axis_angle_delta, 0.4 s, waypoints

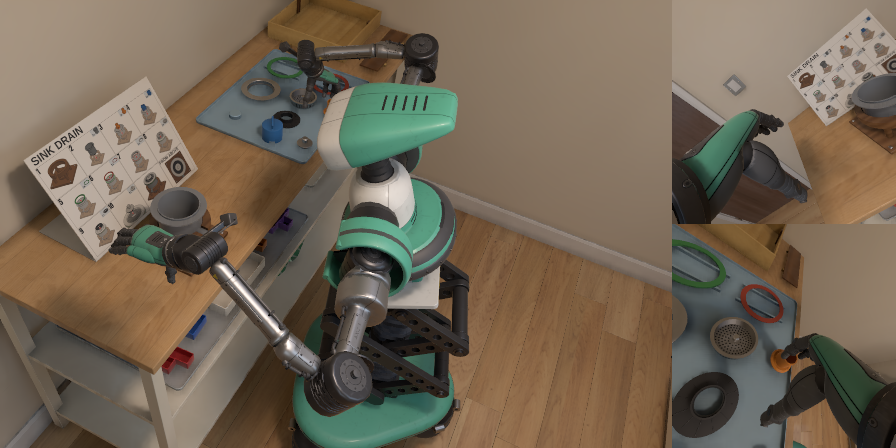R 318 -566 91, 4 7 -100, -53 -85 -8, 94, tips 16 -12 123, 21 87 125, 4 106 125, -13 107 122, -28 105 102. L 517 328 270, 32 -13 -94, -87 35 -34, 96, tips 15 12 123, 21 -106 124, 4 -106 125, -13 -107 122, -28 -104 102. Base. Camera 118 1066 1235, 4 -69 -72, -98 -15 10

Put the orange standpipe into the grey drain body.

right position: 0.0 0.0 -2.4; rotation: -0.95 0.30 0.03 0.5; gripper: 9.4; thumb: 0.0 0.1 0.0; index: 0.0 0.0 0.0; middle: 0.0 0.0 0.0; ring: 0.0 -0.1 0.0; little: 0.0 0.0 0.0
left position: 0.0 0.0 0.0
base: 0.0 0.0 0.0
